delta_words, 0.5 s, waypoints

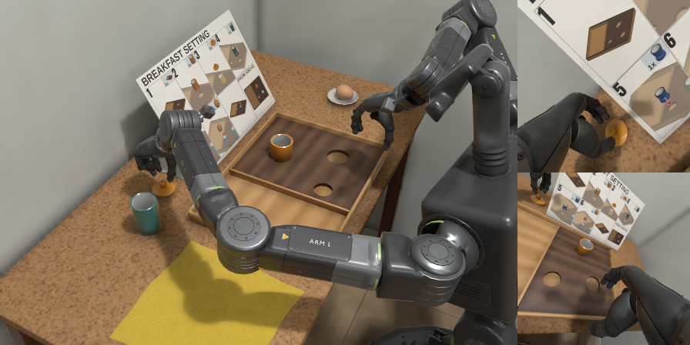R 262 786 1028, -1 100 0, -65 -1 76, 71, tips 15 4 124, 24 89 125, 6 89 125, -10 40 66, -21 39 59. L -236 872 998, 1 100 0, 77 -1 -63, 31, tips 15 -23 124, 24 -70 126, 6 -70 125, -10 -40 66, -21 -39 60. Base. Camera 1732, 0 66 75, 100 0 0

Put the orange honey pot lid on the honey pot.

R right 2 down 1 near 1 tipright 1 close 1t500501500i500500500m500500500r500500500l500500499 L left 1 down 1 away 1 tipaway 0 close 1t500500500i500500500m500500500r500500500l501500500 B500500500
